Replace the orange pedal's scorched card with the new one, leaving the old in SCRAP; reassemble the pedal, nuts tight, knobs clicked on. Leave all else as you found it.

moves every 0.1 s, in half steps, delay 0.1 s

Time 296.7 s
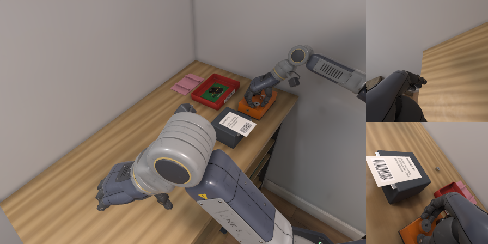C545 R561656425501600500400501505026t515527624i524568625m506568625r490540565l478540558e644618377 L470605303500600500596500473096t515512623i521394624m504394625r487393622l472396602e536614273

R498496498500450504500r500500501l500499501
hold
hold
hold
Rl501500501
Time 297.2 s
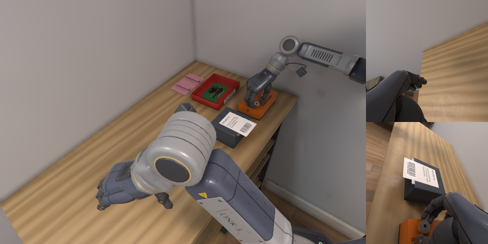C545 R561656425500600500407500463027t515526624i524568625m507568625r490540566l478539559e644612391 L470605303500600500596500473096t515512623i521394624m504394625r487393622l472396602e536614273

hold
R502498498
hold
hold
Rt500502500i500498500m500498500
R502500498500502500500t500505500i500496500m500496500
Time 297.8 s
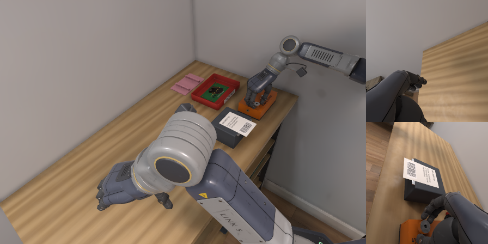C545 R561656425500600500407500463027t515526624i524568625m507568625r490540566l479539559e644612391 L470605303500600500596500473096t515512623i521394624m504394625r487393622l472396602e536614273

R502500498500508500500m500496500
R502502498500518500500t499500500i500501500m499500500
R504504498500554498500t500504499i499499500m500498499l500500499
R504502496500590498500t501510497i499496499m500495498r500500497l500500498
R504500496500606500500t502516495i499491498m500492497l501500497
